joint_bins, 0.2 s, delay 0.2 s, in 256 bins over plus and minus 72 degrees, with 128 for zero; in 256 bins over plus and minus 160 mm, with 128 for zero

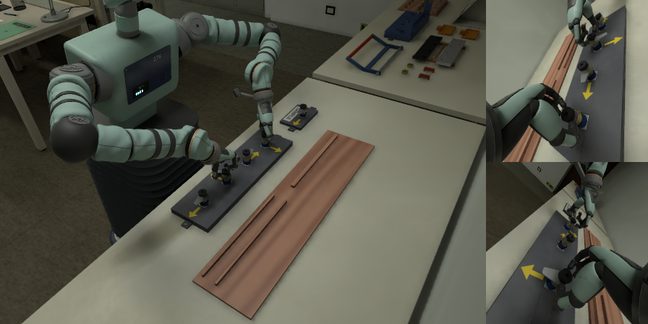R joints 100 59 -103 119 82 -28 22, 439 -51 44, 0 2 -100, 29 96 2, 20, tips 14 17 91, 14 62 91, 5 37 61. L joints 48 70 -47 133 70 -69 55, 436 161 45, 1 -2 -100, -78 62 -1, 19, tips 14 -17 91, 14 -62 92, 5 -36 62. Torso joints 181. Base. Camera 991 -681 795, -47 60 -65, 81 58 -5

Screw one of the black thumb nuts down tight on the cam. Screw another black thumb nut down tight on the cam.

131 129 128 129 132 127 127 62 128 128 128 128 128 128 128 128 129 130 130 129 129 132 127 129 61 128 128 128 128 128 128 128 128 128 128 128 128 128
